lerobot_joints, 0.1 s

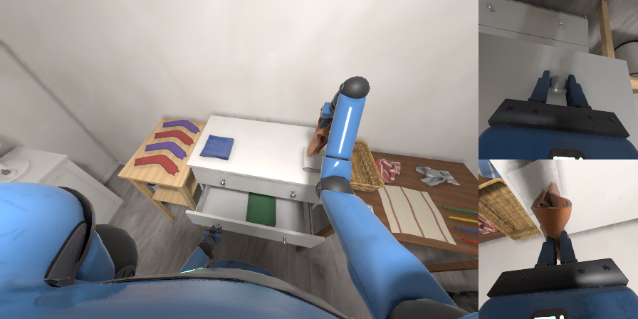R joints 2 52 83 -2 -112 3, 726 -246 626, 38 -4 -92, 10 99 0, 13. L joints -8 -21 70 -32 -11 38, 342 202 69, 64 1 -77, -1 100 1, 34. Torso joints 727. Base. Head 11 52. Camera 104 16 1084, 61 12 -78, 20 -98 0
{"right_j1.pos": 2.2, "right_j2.pos": 52.1, "right_j3.pos": 82.6, "right_j4.pos": -1.7, "right_j5.pos": -111.9, "right_j6.pos": 2.8, "right_grip.pos": 14, "left_j1.pos": -8.0, "left_j2.pos": -21.0, "left_j3.pos": 70.1, "left_j4.pos": -31.8, "left_j5.pos": -11.4, "left_j6.pos": 37.6, "left_grip.pos": 36, "t1.pos": 727.5, "forward.pos": 0.0, "left.pos": 0.0, "turn_left.pos": 0.0, "pan.pos": 11.5, "tilt.pos": 51.6}

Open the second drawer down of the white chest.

{"right_j1.pos": 2.4, "right_j2.pos": 52.0, "right_j3.pos": 82.9, "right_j4.pos": -1.3, "right_j5.pos": -112.1, "right_j6.pos": 2.7, "right_grip.pos": 7, "left_j1.pos": -8.2, "left_j2.pos": -21.7, "left_j3.pos": 70.7, "left_j4.pos": -29.7, "left_j5.pos": -10.8, "left_j6.pos": 35.6, "left_grip.pos": 26, "t1.pos": 727.5, "forward.pos": 0.1, "left.pos": -0.1, "turn_left.pos": 0.0, "pan.pos": 11.5, "tilt.pos": 51.6}
